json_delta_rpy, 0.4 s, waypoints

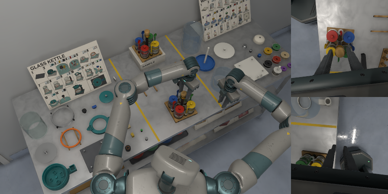R 583 -354 931, 1 1 -100, -91 -42 -1, 25. L 631 -141 959, 0 1 -100, 78 62 1, 46. Base. Camera -191 73 2291, 51 0 -86, 0 -100 0

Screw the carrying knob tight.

{"right": {"position": {"x": 0.1, "y": 0.2, "z": 0.1}}, "left": {"position": {"x": -0.7, "y": 1.5, "z": 19.0}, "rotation": {"roll": 0.0, "pitch": 0.0, "yaw": -0.2}}, "base": {"forward": -0.1, "left": 0.0, "turn_left": 0.0}}
